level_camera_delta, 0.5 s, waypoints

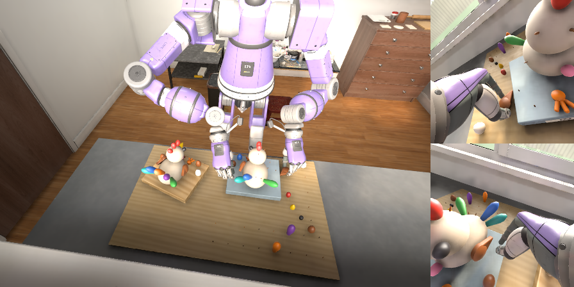R 63 665 487, 33 94 -5, -15 0 -99, 0, tips 15 37 124, 16 57 125, 7 44 75, -10 40 66. L 286 697 532, 0 100 -1, -14 1 99, 17, tips 15 -23 124, 15 -65 125, 7 -44 63, -10 -42 56. Base. Camera 728, 0 72 70, 100 0 0

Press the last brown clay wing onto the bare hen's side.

R500500500499501500501t500500500i500500500m499500499r500500500 L498476497508484521486t501489498i501509497m500500500r500500500 B500500500
